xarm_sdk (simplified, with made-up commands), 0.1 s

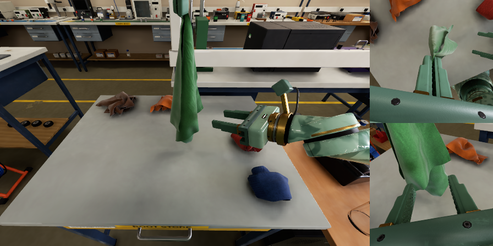R 490 -105 1010, 63 69 -36, 74 -67 -1, 50. L 543 7 1249, 28 0 -96, -68 -71 -20, 2. Base. Head 0 43. Camera 197 0 1268, 73 0 -68, 0 -100 0
right.set_servo_cartesian([489.9, -105.2, 1009.6, -178.3, -68.8, 46.1])
right.set_gripper_position(386)
left.set_servo_cartesian([543.5, 7.5, 1248.5, -168.2, -11.3, -46.3])
left.set_gripper_position(15)
base.move(0.0, 0.0, 0.0)
head.move(0.0, 43.1)

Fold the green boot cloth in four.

left.set_servo_cartesian([543.4, 7.5, 1248.6, -168.1, -11.3, -46.3])
left.set_gripper_position(2)
